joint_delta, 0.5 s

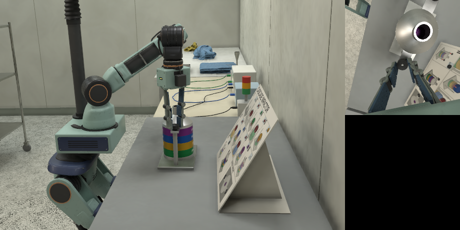R joints 156 -61 75 108 57 94 143, 362 -251 1026, -1 -1 -100, 78 62 -1, 29. Torso joints 304. Base. Camera 501 -1590 1442, -10 95 -28, 99 10 -4

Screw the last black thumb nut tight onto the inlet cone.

R499498498501501500508531
